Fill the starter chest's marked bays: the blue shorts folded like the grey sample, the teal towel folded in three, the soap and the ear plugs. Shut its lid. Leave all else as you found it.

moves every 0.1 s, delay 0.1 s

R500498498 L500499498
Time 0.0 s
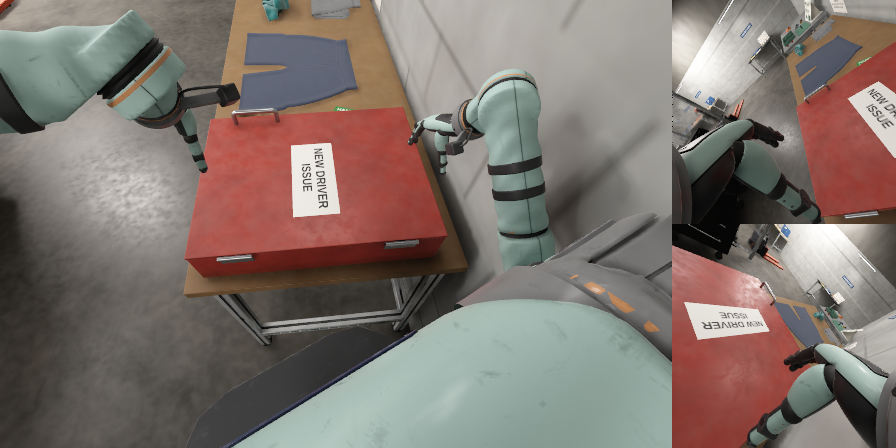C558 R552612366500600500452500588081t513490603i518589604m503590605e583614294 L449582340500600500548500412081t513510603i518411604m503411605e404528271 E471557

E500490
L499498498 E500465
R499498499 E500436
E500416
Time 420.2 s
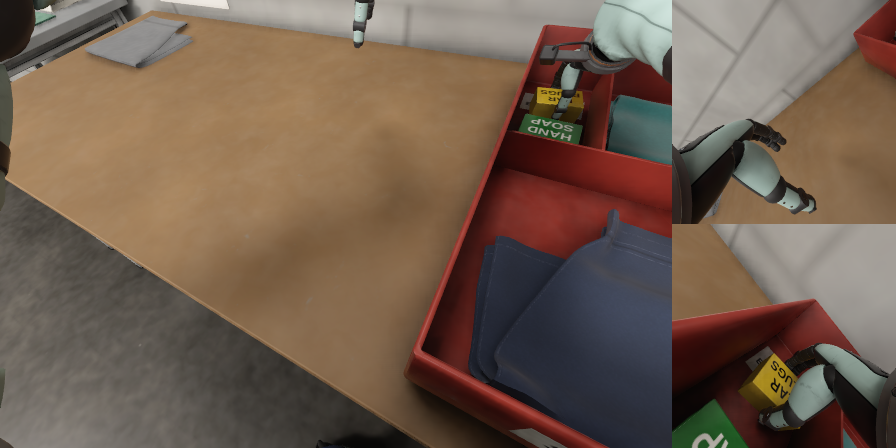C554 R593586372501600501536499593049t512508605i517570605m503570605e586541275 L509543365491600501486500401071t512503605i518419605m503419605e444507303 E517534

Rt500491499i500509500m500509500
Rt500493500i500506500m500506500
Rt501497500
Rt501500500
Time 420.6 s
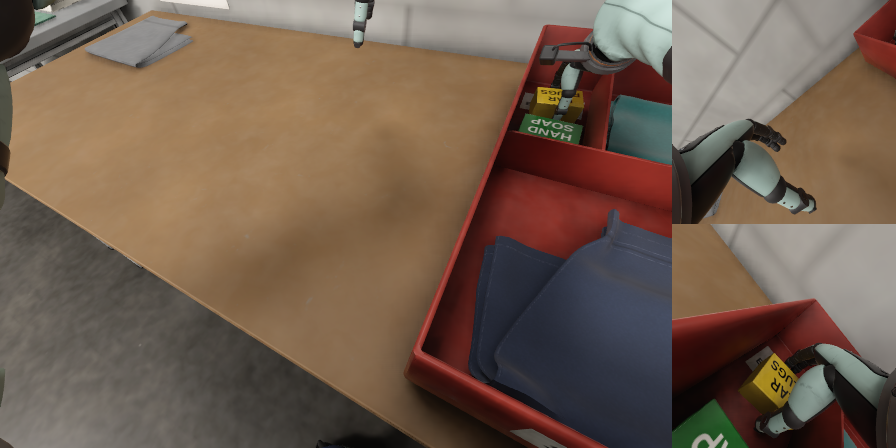C554 R593586372501600501536499593064t513501604i517577605m503577605e586541275 L509543365491600501486500401071t512503605i518419605m503419605e444507303 E517534

Rm501500500
Rt500501500
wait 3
R499490496 L495498496
R499482496 L490498494
R499474496 L484498491501500499500
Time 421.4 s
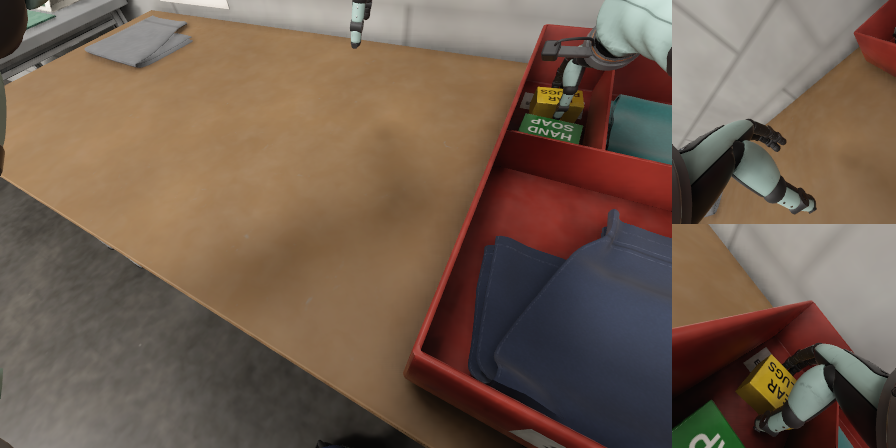C554 R592583372500600501536499593063t513501604i517577605m504577605e586539275 L507543364491600501486500401071t512503605i518419605m503419605e441507302 E517534

R499469496 L480498489501500498500
R498466496 L477497488501500498500
R498466495 L476497488
R499469495 L476497488500500499500
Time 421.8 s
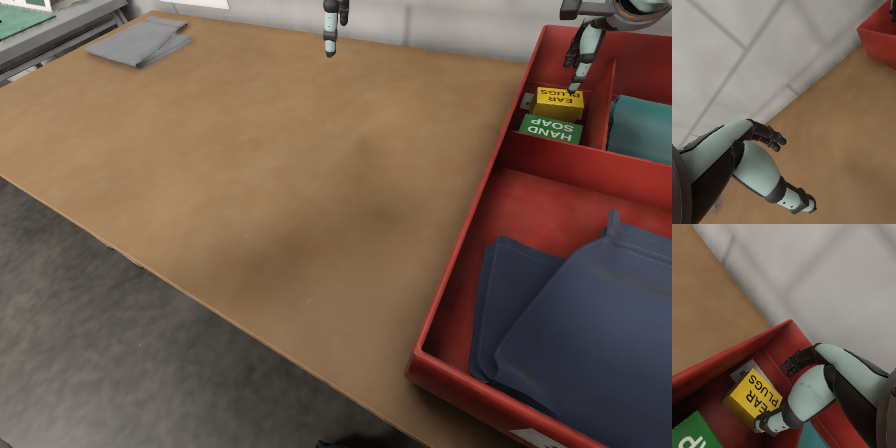C554 R593569372501600501536499593063t513501604i517577605m504577605e584533275 L497543359494600503486503401071t512503605i518419605m503419605e429506300 E517534

R499472494 L476497488501499499500
R496474491501499499500e503486497 L476498488501499499500
R493476486501498499500e518484490 L476497487500500498500
R490478477501497499500 L477497487500500498500
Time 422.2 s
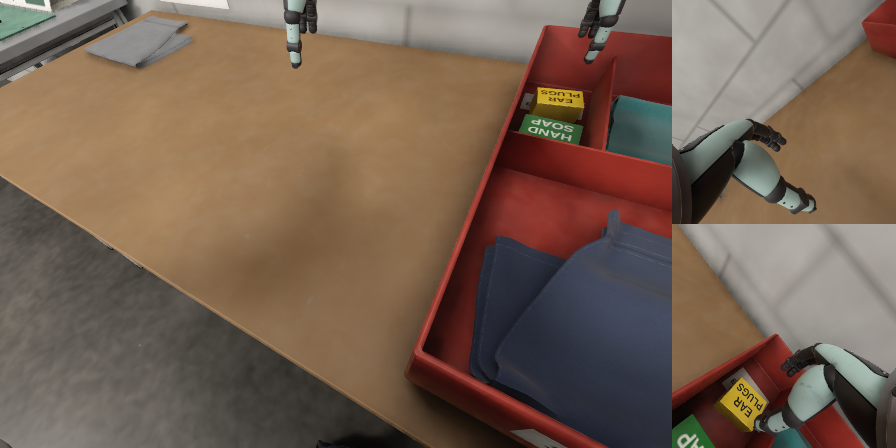C554 R591558370502600502534498594063t513501604i517577605m504577605e586526273 L487543354497600505486505401071t512503605i518419605m503419605e417507295 E517534

R486480471502497499500 L477498487501500499500
R485483468502497500500 L476497487
R484485468501496500500 L476497488500500499500
R484488470500495499500 L476498488500499498500
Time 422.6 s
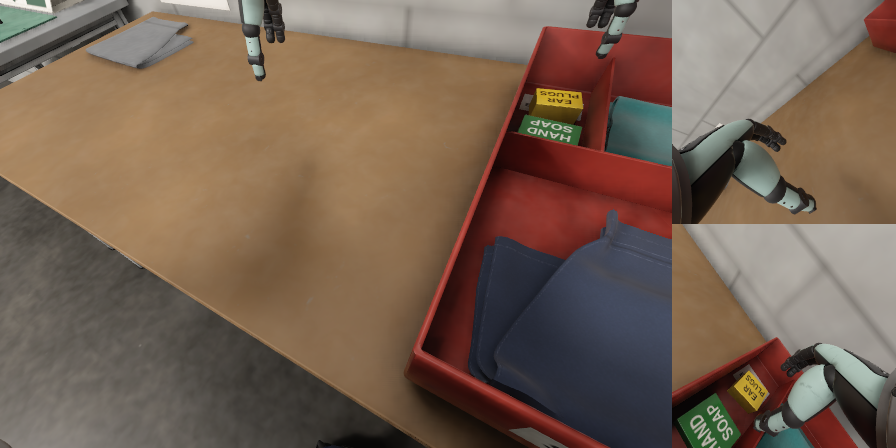C554 R585551358503600505529494595063t513501604i517577605m504577605e601520263 L476542349499600507486506401071t512503605i518419605m503419605e406509290 E517534

R484490472500495499500 L476498488501499499500
R484491473500494500500 L476497488501500499500
R484491473501494500500 L476497488
R483491472501494499500 L476497487500500499500
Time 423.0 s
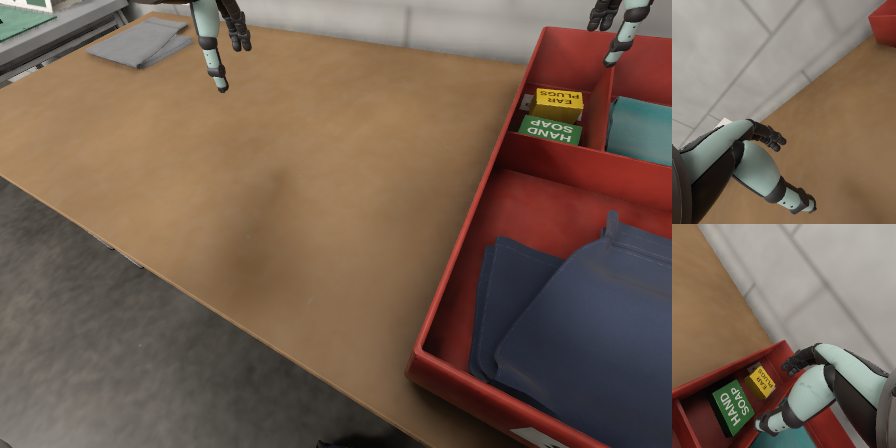C554 R578547346505600508521492597063t513501604i517577605m504577605e609516255 L465542344501600508487508401071t512503605i518419605m503419605e396512282 E517534

R482491472500494499500 L477497487501500498500
R481492472500494500500 L477497488
R481493472500494500500 L476498488501499499500
R482494473500494499500 L476498488501499499500
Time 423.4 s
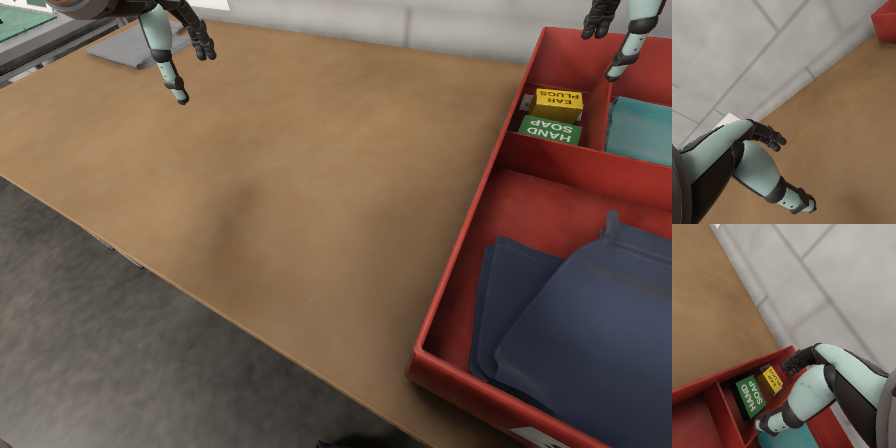C554 R570544334505599509512490599063t513501604i517577605m504577605e613514249 L455542339503599510488510401071t512503605i518419605m503419605e388516273 E517534

R481494472501494499500 L476497488501500499500
R480495472501494499500e503493491 L476497488501500499500
R480496472500494499500e502493492 L477497487500500499500
R482497474500495499500e501494494 L480497489500500499500
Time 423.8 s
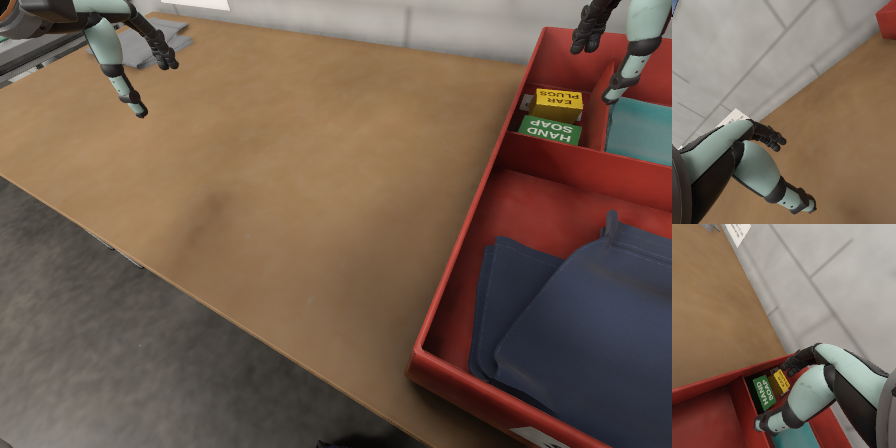C554 R561542323507599512503488599063t513501604i517577605m504577605e614510245 L444541334505599512488512401071t512503605i518419605m503419605e381520263 E517534

R485497479500496500500 L483498491500500499500
R489498484500497500500 L488498493500500499500
R492499488500498500500 L492498495
R496499493 L496498497
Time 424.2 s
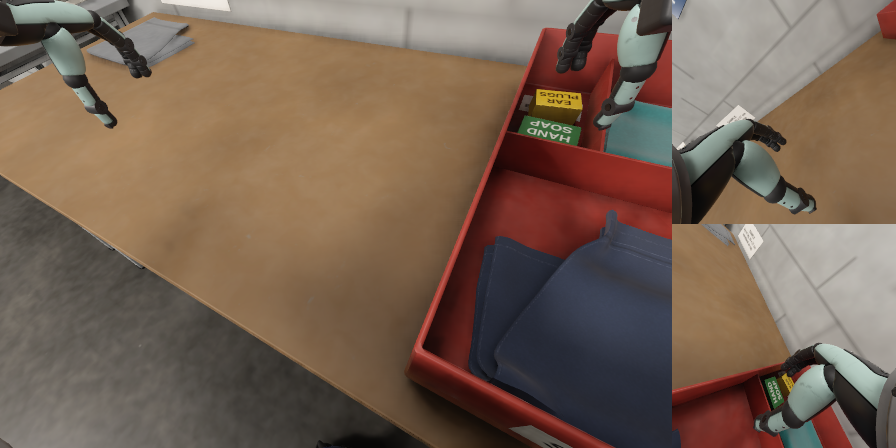C554 R556542316507599513499487599063t513501604i517577605m504577605e615509243 L439541332507599512488513402071t512503605i518419605m503419605e378523257 E517534

hold
hold
R501498499500499500500
L500498498
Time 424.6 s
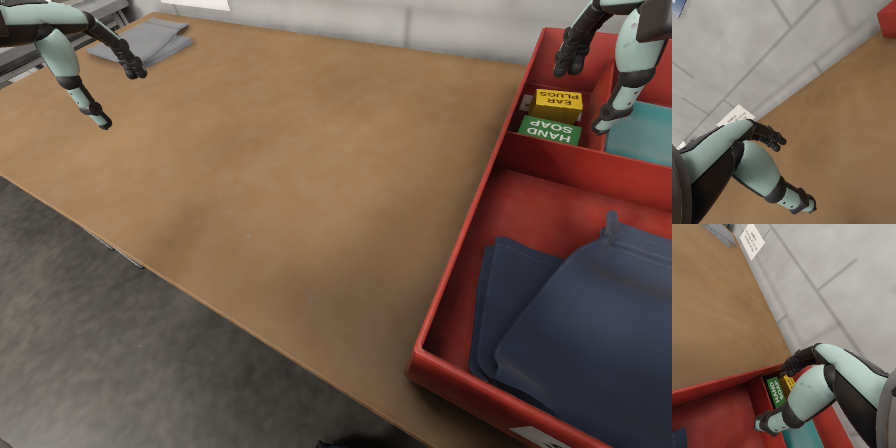C554 R556542315507599513498487599063t513501604i517577605m504577605e615509243 L438541332507599512488512402071t512503605i518419605m503419605e378523257 E517534

R500498498500500500500
hold
R501499499
L500499499
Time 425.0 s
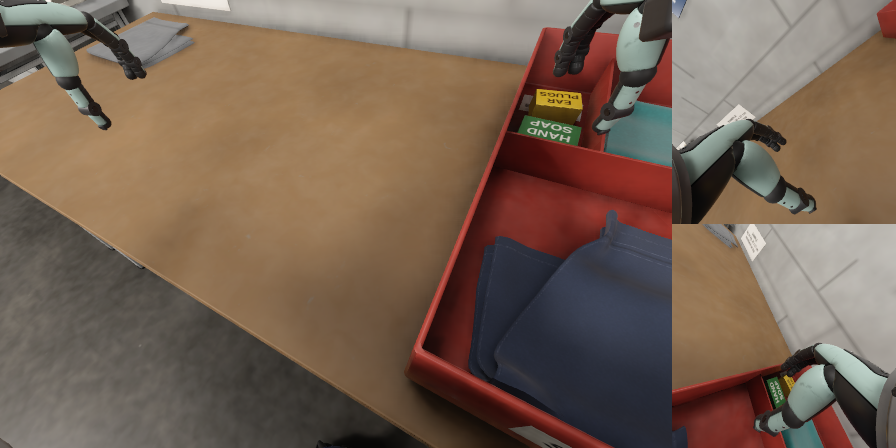C554 R556542315507599513498488599063t513501604i517577605m504577605e615509243 L438541331507599512488512402071t512503605i518419605m503419605e378523257 E517534

hold
R500499499e499498501 L501499499e500496502
Re499496501 Le500493501
Le500489499
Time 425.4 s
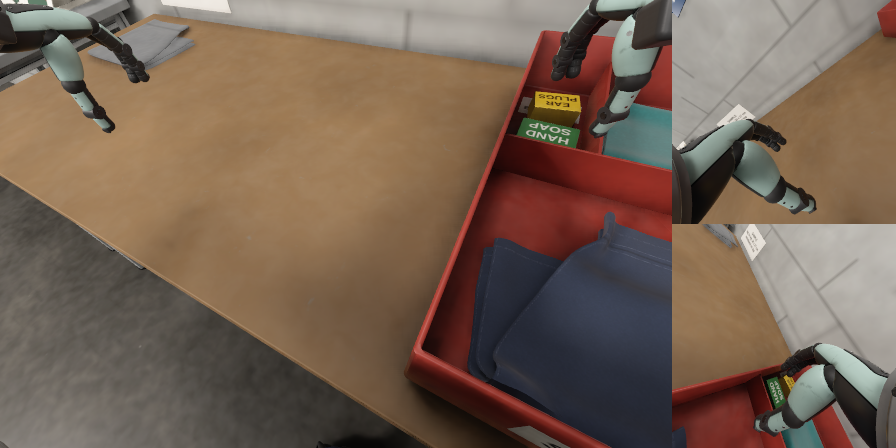C553 R556544316507599513498487599063t513501604i517577605m504577605e615510243 L438543333507599512488513402071t512503605i518419605m503419605e378524258 E517534

Re499496501 Le500489498
R501500499e499494500 Le500487498
Re499494500 Le500485498
Re498493500 L501499499e500483498
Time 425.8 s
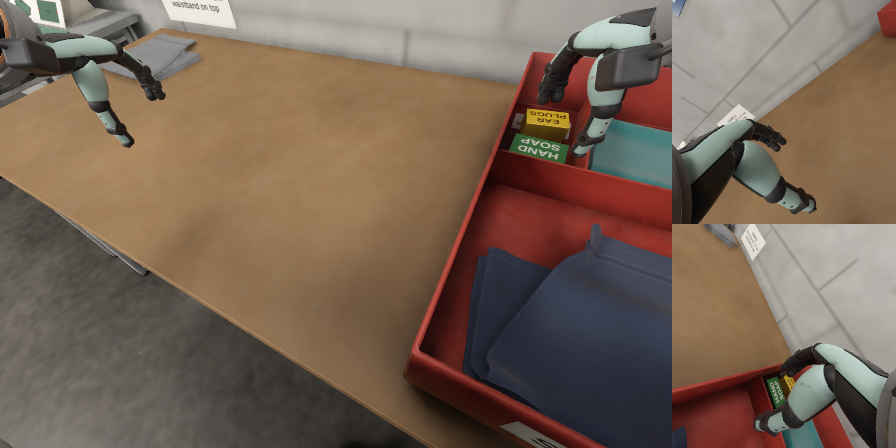C552 R557549319507599513498488599063t513501604i517577605m504577605e616512245 L439548335507599512488512402071t512503605i518419605m503419605e378525259 E517534

Re498492500 Le500482499
Re498491500 Le500481499
R500500499e497491500 Le501479499
Re497491500 Le501478499
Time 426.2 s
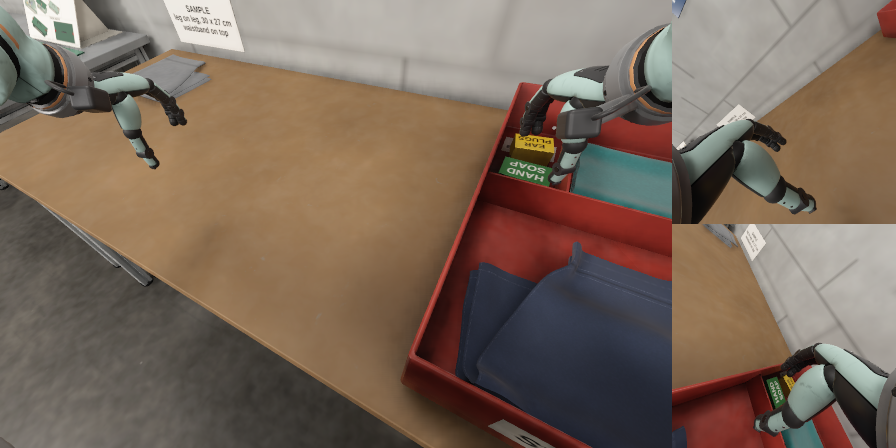C550 R559558323507599512498488599063t513501604i517577605m504577605e616516249 L441557341507599512487513402071t512503605i518419605m503419605e379526263 E517534

Re497490499 Le501476500
Re497489499 Le501475501
Re497489500 Le502475501
Re497490500 Le503475502
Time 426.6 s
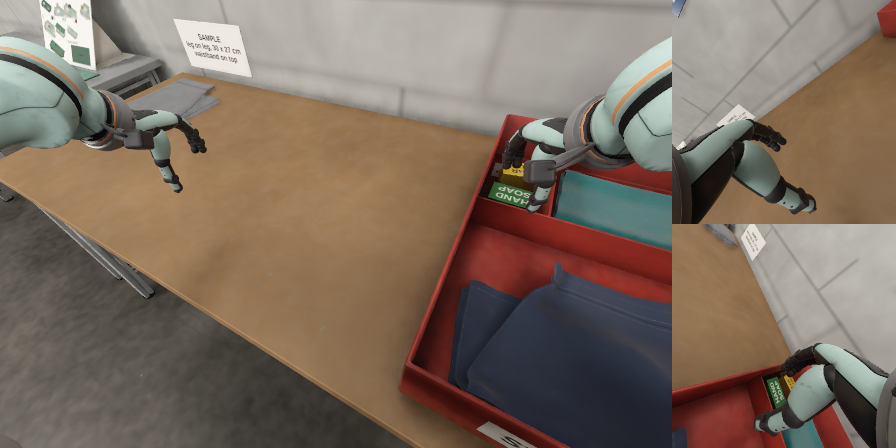C547 R561570330507599512499488599063t513501604i517577605m504577605e617522254 L443569347507599512487512402071t512503605i518419605m503419605e381525269 E517534

Re497490500 Le503475503
Re496490500 Le503475504
Re496490500 Le504475505
Re496490500 Le504475505
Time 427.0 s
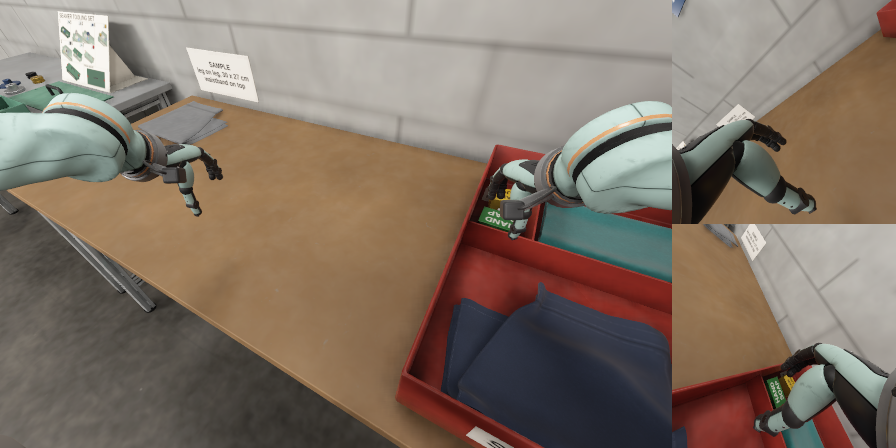C544 R563581335507599512499488599063t513501604i517577605m504577605e617528259 L445580353507599512487512402071t512503605i518419605m503419605e384526276 E517534

Re496491500 L500498499501499500500e505476506
Re496492500 Le505478507
Re496491500 Le506478507
Re496492500 Le506480507
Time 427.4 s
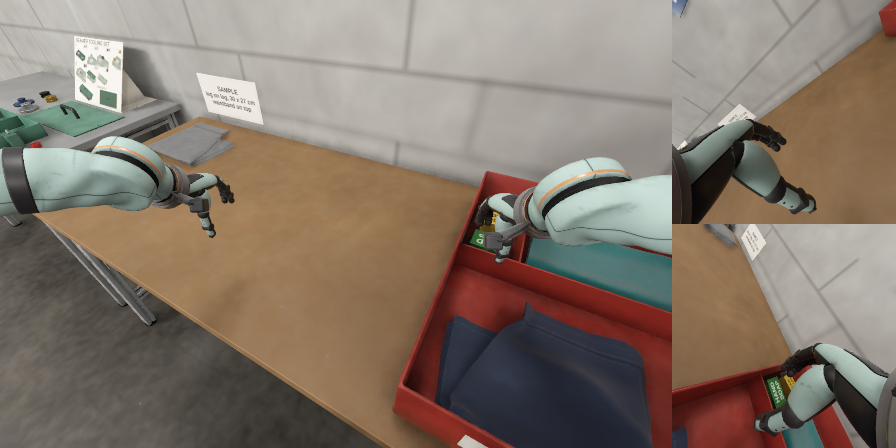C542 R565592341507599512499488599063t513501604i517577605m504577605e617534264 L447591359507599512487513402071t512503605i518419605m503419605e388526284 E517534

Re496494500 Le505483507
Re496492500 Le505482507
Re496492500 L500498498e506483508
Re496493500 Le506484508
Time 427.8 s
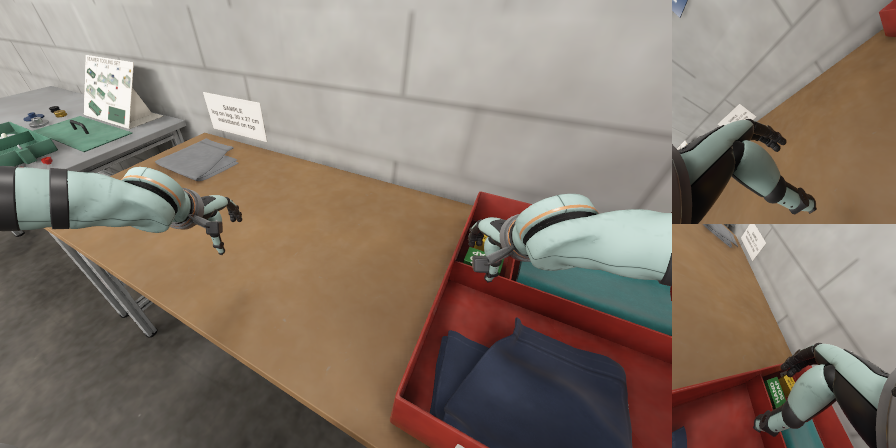C540 R566600344507599512499488599063t513501604i517577605m504577605e617539267 L448599363507599512487513402071t512503605i518419605m503419605e391529289 E517534

Re495492500 Le507484508
Re496493500 Le506486508
R501498498e496494500 Le506487508
Re495493500 Le506487508
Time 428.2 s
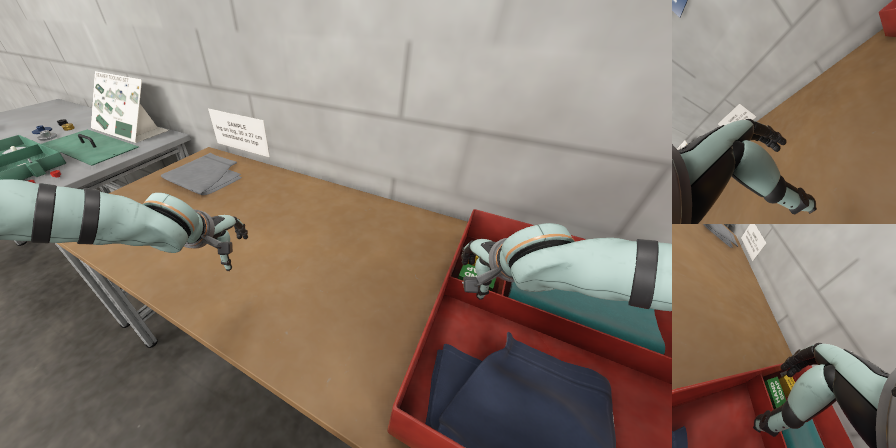C538 R567611349507599512499488599063t513501604i517577605m504577605e616546271 L450610367507599512487513402071t512503605i518419605m503419605e395531297 E517534

Re495493500 Le506488508
Re495493500 Le506488508
Re494494500 Le506489508
Re494493500 Le506489507
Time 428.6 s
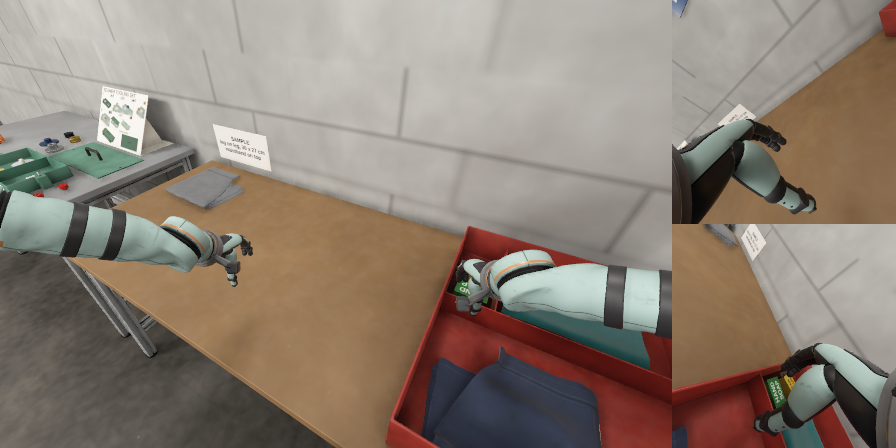C537 R568621352507599512499488599063t513501604i517577605m504577605e615552274 L451620370507599512487513402071t512503605i518419605m503419605e398536304 E517534

Re494493501 Le506490507
Re494494500 L501498498e505492506
Re494494500 Le505493506
Re494493500 Le505493505
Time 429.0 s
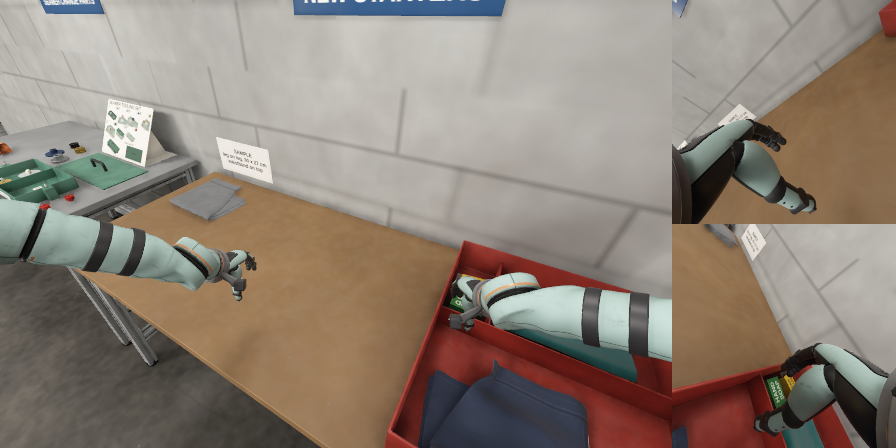C536 R569631354507599512499488599063t513501604i517577605m504577605e614559276 L452630373507599512487513402071t512503605i518419605m503419605e401542308 E517534

Re495495500 Le505494505
R500498499e496497500 L500498499e504496504
Re496497501 Le503497503
Re497496500 Le503497503
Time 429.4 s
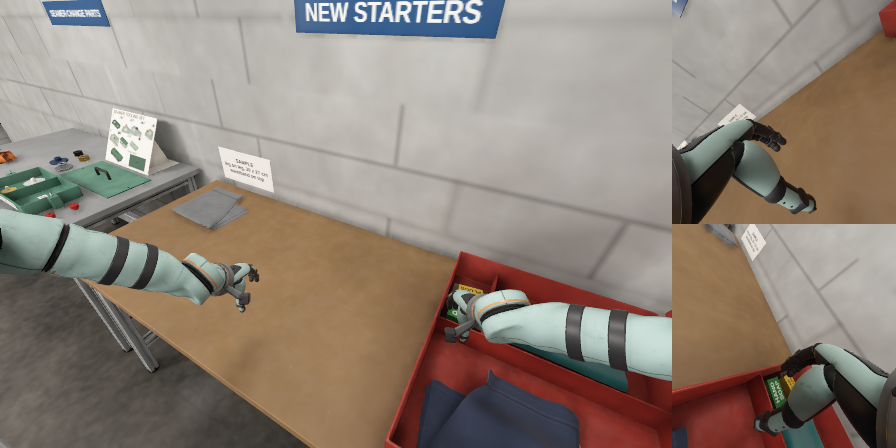C535 R569638356507599512499488599063t513501604i517577605m504577605e612564277 L452637374507599512487513402071t512503605i518419605m503419605e403546311 E517534

R501498498e497497500 Le503497502
Re497496501
Re497498501 Le502498502
hold
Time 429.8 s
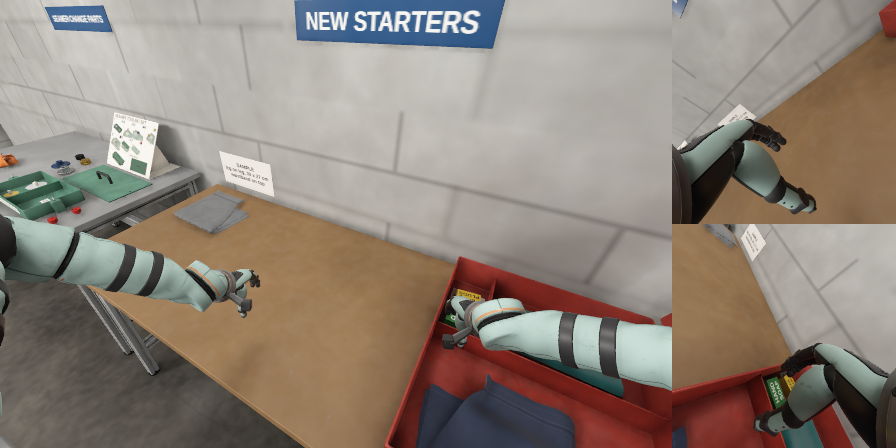C535 R570642356507599512499488599063t513501604i517577605m504577605e611566278 L452640374507599512487513402071t512503605i518419605m503419605e403549312 E517534

R501497499e498499500 Le502498501
L501497498
L501496499
hold
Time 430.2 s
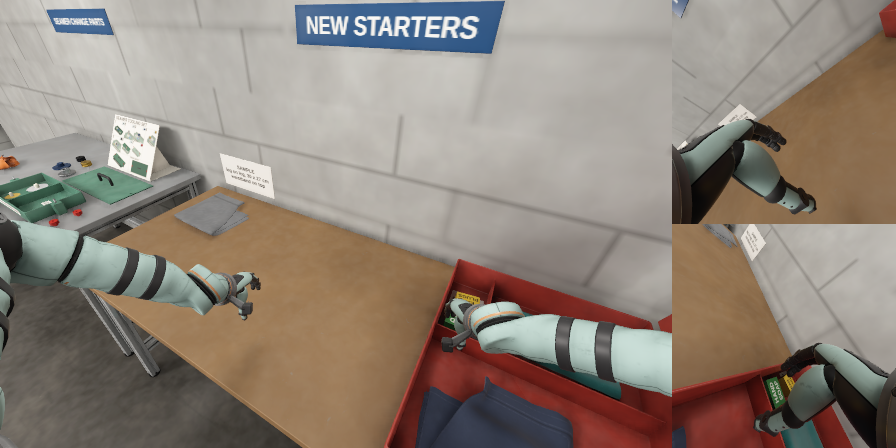C535 R570643356507599512499488599063t513501604i517577605m504577605e611568278 L452642374507599512487513402071t512503605i518419605m503419605e404551313 E517534

hold
hold
hold
Re501512496
R500498499e504527488
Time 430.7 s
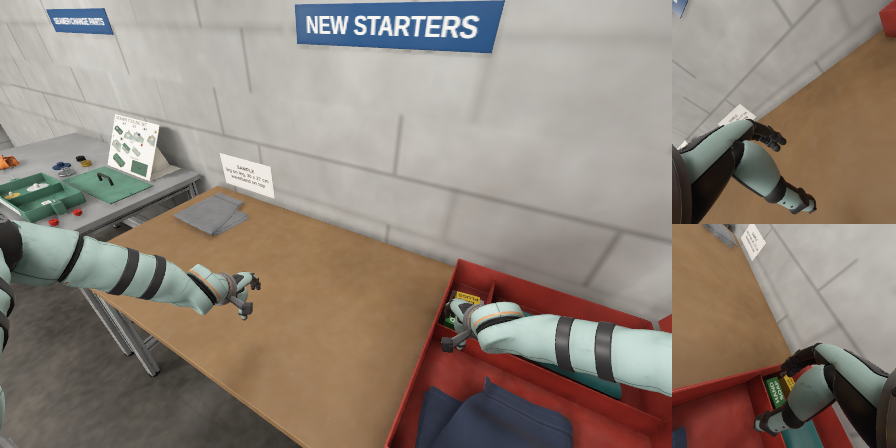C535 R570643356507599512499488599063t513501604i517577605m504577605e612570277 L452642374507599512487513402071t512503605i518419605m503419605e404550312 E517534

Re503534485
Re500536484
Re496537484
Re492537484
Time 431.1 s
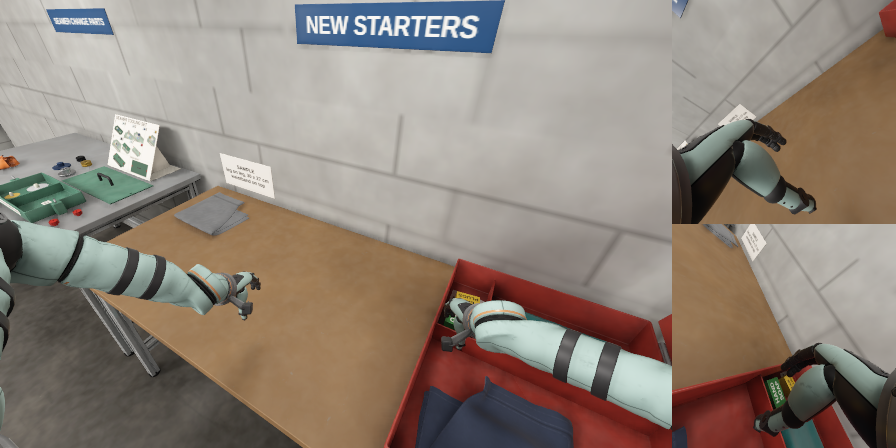C535 R570643356507599512499488599063t513501604i517577605m504577605e612585270 L452642375507599512487513402071t512503605i518419605m503419605e404550313 E517534

Re488537485
Re484536485
Re484529489
hold
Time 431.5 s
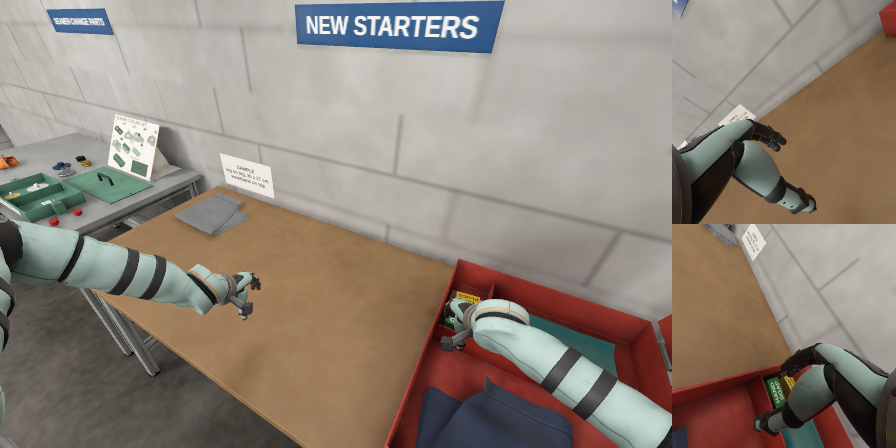C535 R570643356507599512499488599063t513501604i517577605m504577605e606600264 L452642375507599512487513402071t512503605i518419605m503419605e404550313 E517534

hold
hold
B499498498
B493489488
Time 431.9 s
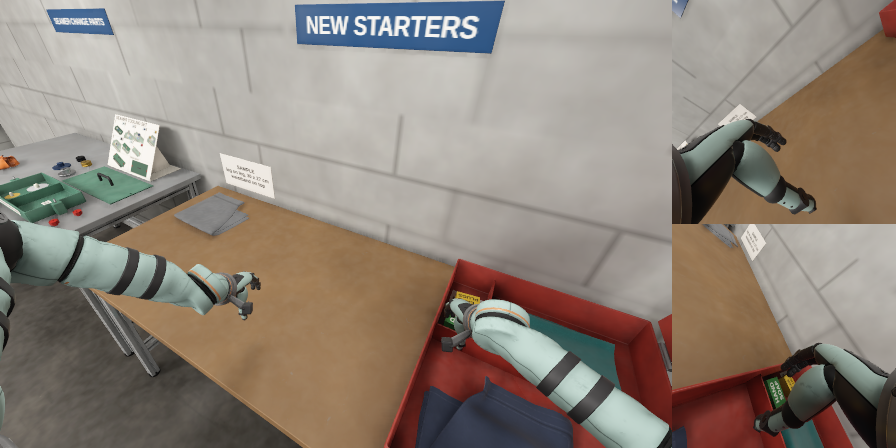C535 R570643356507599512500488599063t513501604i517577605m504577605e606600263 L452642374507599512487513402071t512503605i518419605m503419605e404550312 E517534

B484477474
B476467461
B471460453
B470457451
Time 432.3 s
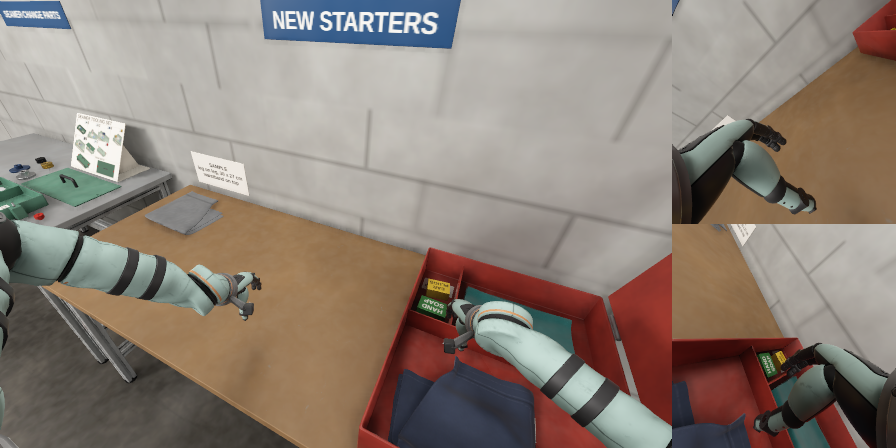C535 R571643354507599512500488599063t513501604i517577605m504577605e608600260 L454642373507599512487513402071t512503605i518419605m503419605e405550310 E517534

B472460454
B478468463
B486480476
hold
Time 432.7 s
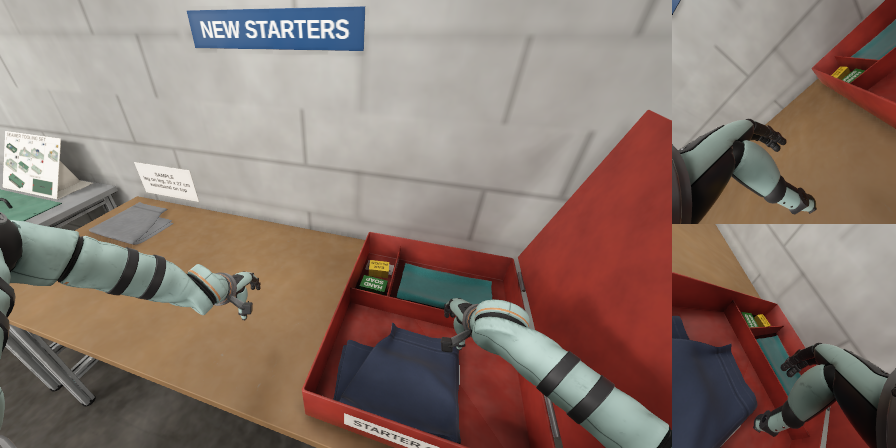C535 R568643358506599513500487599063t513501604i517577605m504577605e602600267 L450641376506599513487514402071t512503605i518419605m503419605e400551316 E517534

hold
hold
R502499499
hold
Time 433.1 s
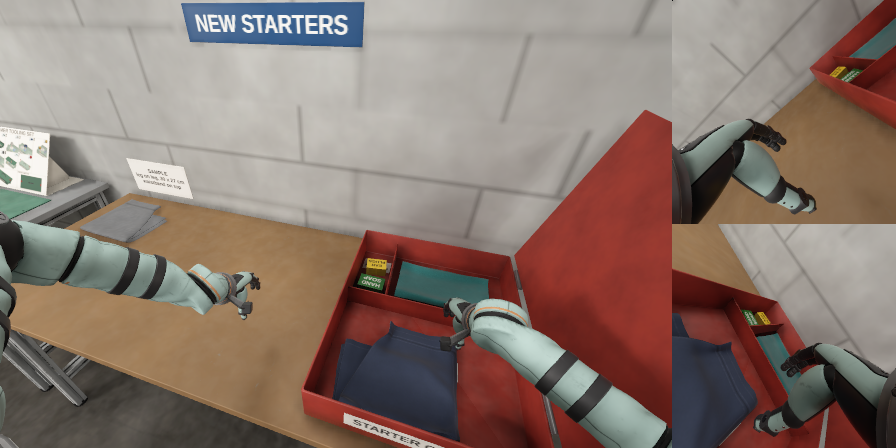C535 R571643356507599512499488599063t513501604i517577605m504577605e608600262 L453643374507599512487513402071t512503605i518419605m503419605e406550311 E517534

hold
hold
hold
hold
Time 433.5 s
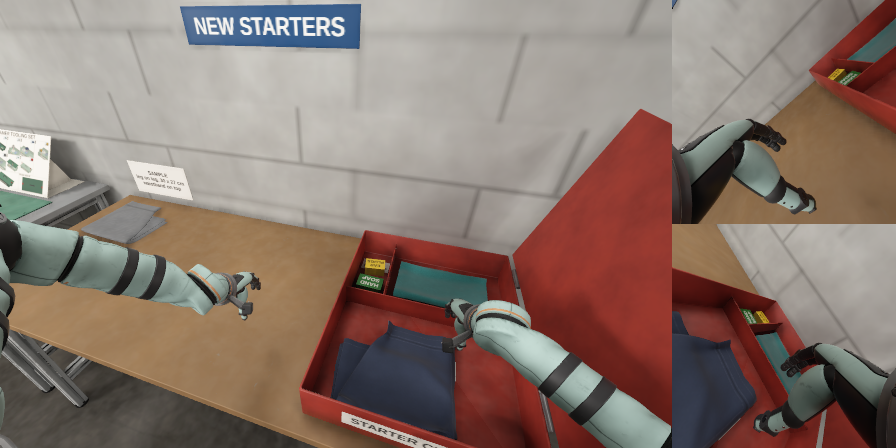C535 R569643356507599513500487599063t513501604i517577605m504577605e605600264 L452641375507599513487513402071t512503605i518419605m503419605e403550314 E517534

hold
E496501
E476505
E445511
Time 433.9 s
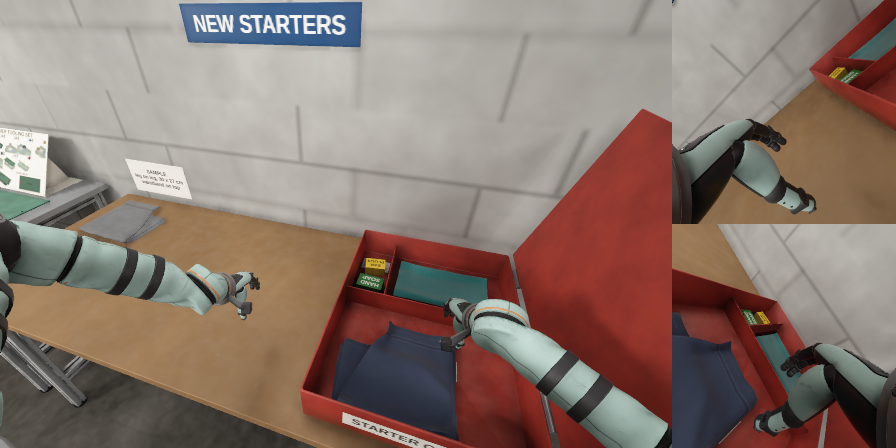C536 R566643358507599513497488599063t513501604i517577605m504577605e605600266 L448642373507599512490513401071t512503605i518419605m503419605e402550309 E516535

E417516
E404519
E414517
E443512
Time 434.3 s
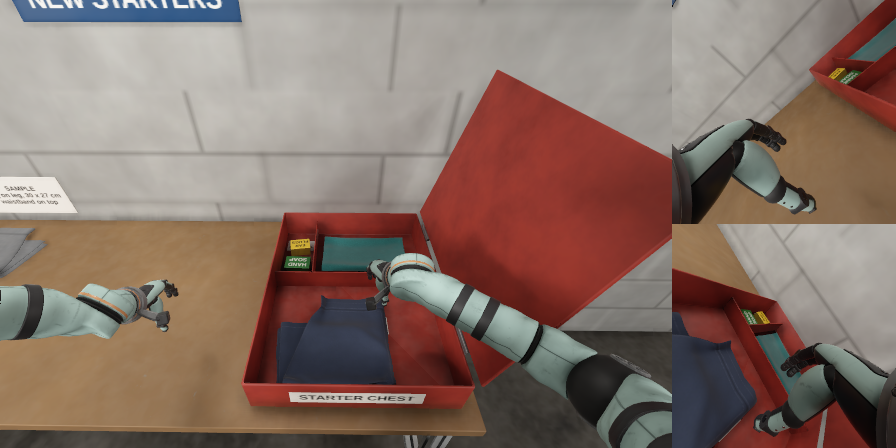C540 R515641372502599514461488591063t513501604i517577605m504577605e584599301 L400640343502599514526513404071t512503605i518419605m503419605e379549267 E494539

hold
hold
hold
hold
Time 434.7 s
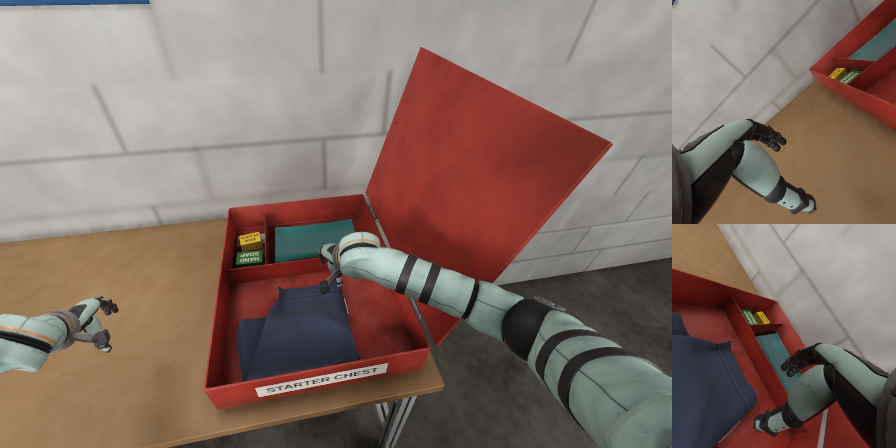C541 R501641372500599514452488587063t513501604i517577605m504577605e577598308 L389640332500599514536513407071t512503605i518419605m503419605e376548255 E489540

hold
hold
R505498493501498500500
R511498486501497500500
R516498479502495500500
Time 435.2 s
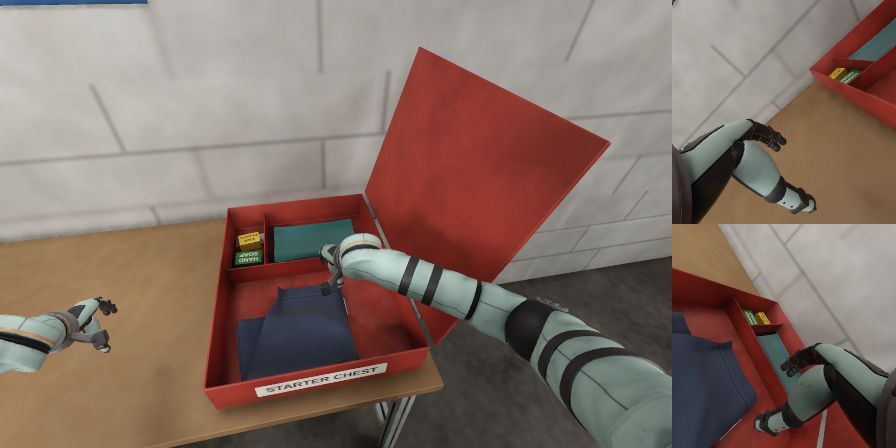C541 R503641369500599515450487586063t513501604i517577605m504577605e581599307 L389640332500599514536513407071t512503605i518419605m503419605e376548255 E489540

R520497474503493500500
R524497472503492500500
R525496470502492500500
R526496470502492500500
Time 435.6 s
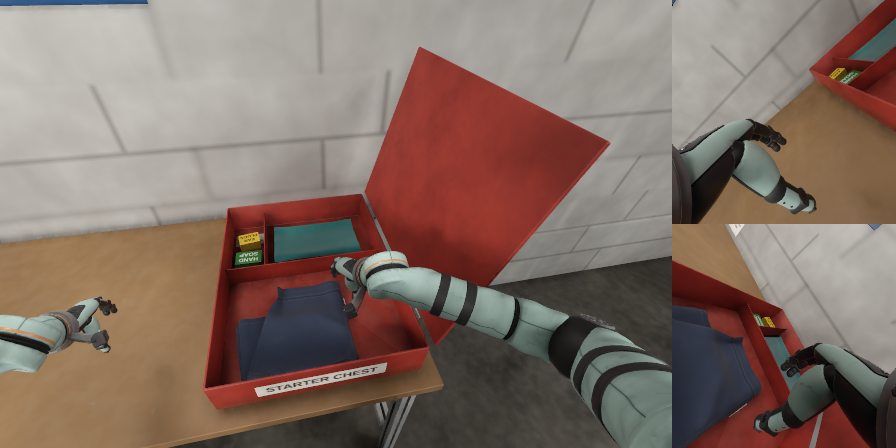C541 R512640358498598520441483579063t513501604i517577605m504577605e595599300 L389640332500599514536513408071t512503605i518419605m503419605e376548255 E489540

R526495471503492500500
R527495472503492500500
R527495472503491500500
R528495473503492500500e533480480
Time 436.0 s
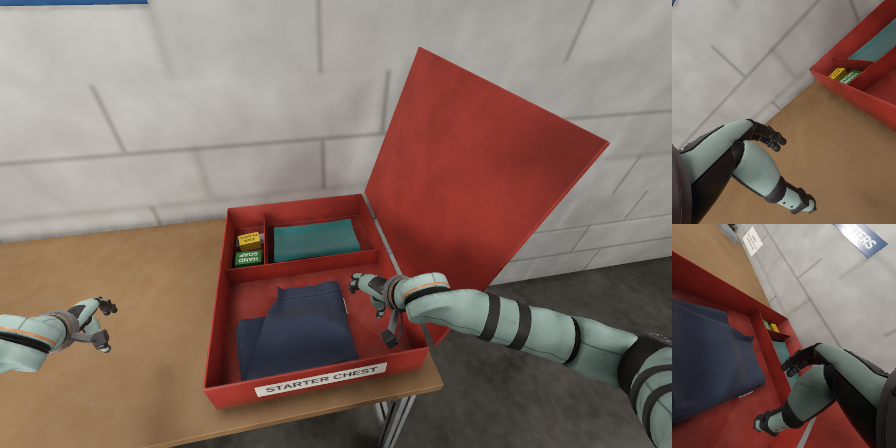C541 R524638346495597525431479570063t513501604i517577605m504577605e610595290 L389640332500599514536513407071t512503605i518419605m503419605e376548255 E489540

R529495473504493500500
R529494472505493500500
R530493472506494501500
R530492472506494502500
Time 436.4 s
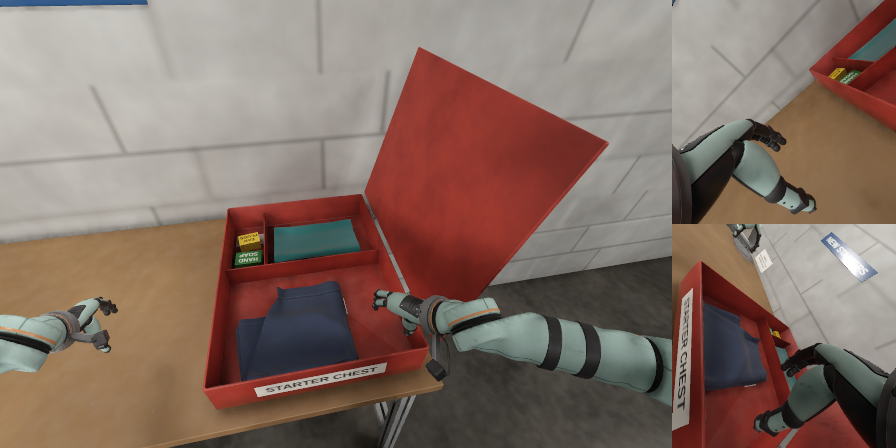C541 R536635334492595532425473560063t513501604i517577605m504577605e624586278 L389640333500599514536513407071t512503605i518419605m503419605e376548255 E489540

R531492473506494501500
R531491476507495501500
R531490479507495502500
R531490484506495503500
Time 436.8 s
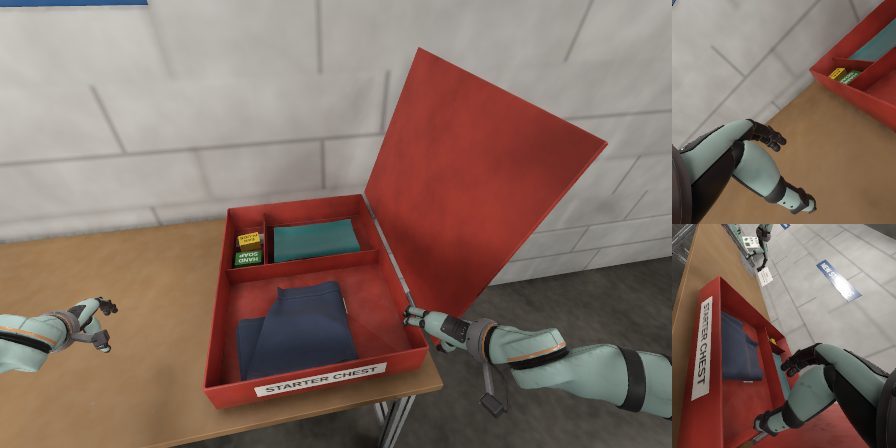C541 R548632326487591539421467552063t513501604i517577605m504577605e632577267 L389640333500599514536513407071t512503605i518419605m503419605e376548255 E489540

R531489488505495504500
R533487491505496507500
R535485494504497510500
R537483495504497511500
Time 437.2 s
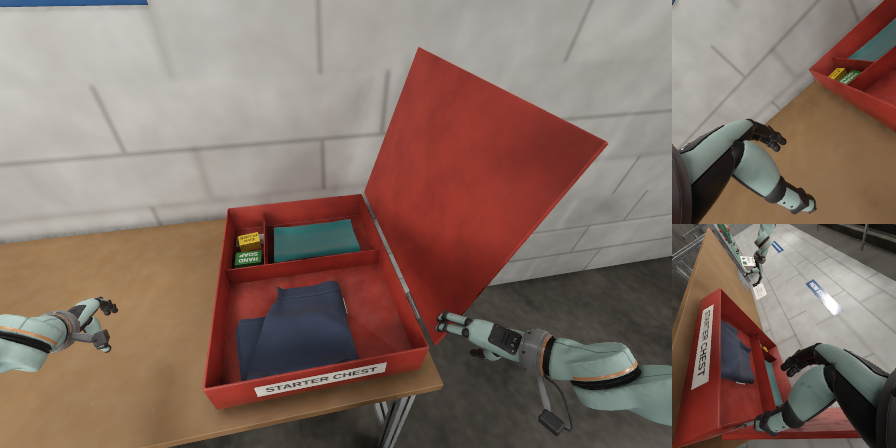C541 R563626321474586544422454543063t513501604i517577605m504577605e638565246 L389640333500599514536513407071t512503605i518419605m503419605e376548256 E489540

R538482496504497511500
R538480498504498511500
R537478500504498511500
R535478501504498511500
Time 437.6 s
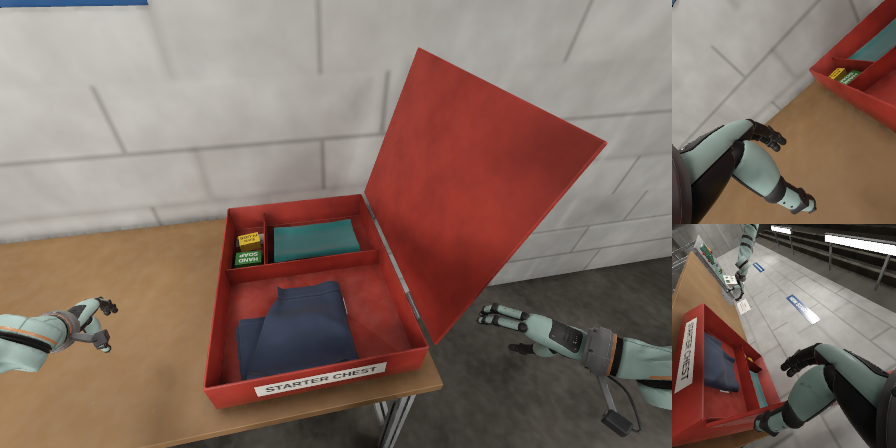C541 R579617320459578547429440537063t513501604i517577605m504577605e638562234 L388640333500599514536513408071t512503605i518419605m503419605e375548256 E489540

R533477503504497511500
R530476505504497512500
R528475506504497512500
R528473509504497513500
